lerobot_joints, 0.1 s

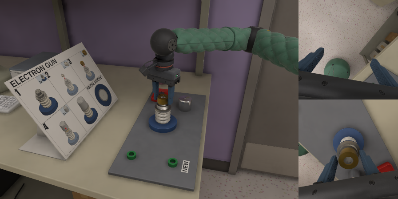R joints -30 85 38 126 91 -99 -14, 525 -550 128, 0 0 -100, 73 -69 0, 52. L joints 90 13 -62 70 80 -116 55, 903 -24 314, 0 0 -100, 0 -100 0, 110. Torso joints 500. Camera 647 201 557, -8 -87 -49, -99 10 -2
{"right_j1.pos": -30.3, "right_j2.pos": 85.0, "right_j3.pos": 38.4, "right_j4.pos": 125.7, "right_j5.pos": 90.9, "right_j6.pos": -98.9, "right_j7.pos": -13.6, "right_grip.pos": 47, "left_j1.pos": 90.1, "left_j2.pos": 12.8, "left_j3.pos": -62.4, "left_j4.pos": 70.3, "left_j5.pos": 79.8, "left_j6.pos": -115.6, "left_j7.pos": 55.1, "left_grip.pos": 100, "t1.pos": 500.0}

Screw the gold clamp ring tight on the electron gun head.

{"right_j1.pos": -29.2, "right_j2.pos": 84.9, "right_j3.pos": 37.4, "right_j4.pos": 125.7, "right_j5.pos": 90.8, "right_j6.pos": -99.1, "right_j7.pos": -41.1, "right_grip.pos": 47, "left_j1.pos": 90.1, "left_j2.pos": 12.8, "left_j3.pos": -62.4, "left_j4.pos": 70.3, "left_j5.pos": 79.8, "left_j6.pos": -115.6, "left_j7.pos": 55.1, "left_grip.pos": 100, "t1.pos": 500.0}
